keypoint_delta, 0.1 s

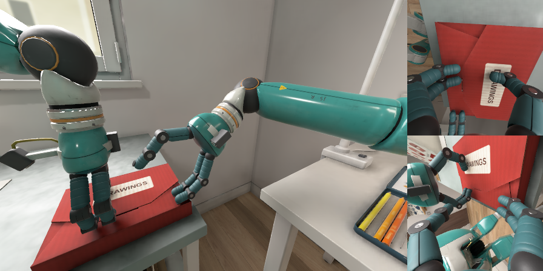R -71 158 216, -71 57 -42, 52 82 22, 82, tips 0 -49 146, 12 49 147, -12 49 147. L -174 207 198, 2 100 -4, -49 4 87, 47, tips 0 33 130, 12 -31 131, -12 -31 131. Base. Head 0 20. Camera 971, 0 34 94, 100 0 0

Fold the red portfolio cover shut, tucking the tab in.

R503493500479466491521533507t500483500i500535493m500529496 L500502501504501494499501501t500501500i500499500m500500500 B500500500
